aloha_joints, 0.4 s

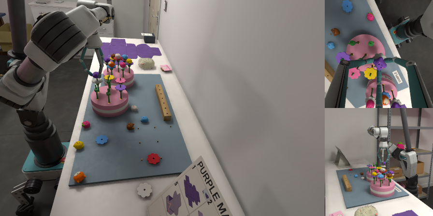R joints 152 27 -101 113 -47 86 138, 365 10 192, 0 0 -100, -54 84 0, 36, tips 0 -24 199, 20 12 199, -22 14 199. Torso joints 167. Base. Camera 505 -844 652, 20 76 -62, 98 -17 11
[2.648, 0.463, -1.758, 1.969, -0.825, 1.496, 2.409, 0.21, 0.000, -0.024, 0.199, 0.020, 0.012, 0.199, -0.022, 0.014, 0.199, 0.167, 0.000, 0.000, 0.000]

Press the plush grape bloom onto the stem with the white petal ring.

[2.631, 0.464, -1.766, 1.991, -0.845, 1.475, 2.411, 0.12, 0.000, -0.014, 0.196, 0.007, 0.006, 0.195, -0.007, 0.004, 0.194, 0.167, 0.000, 0.000, 0.000]
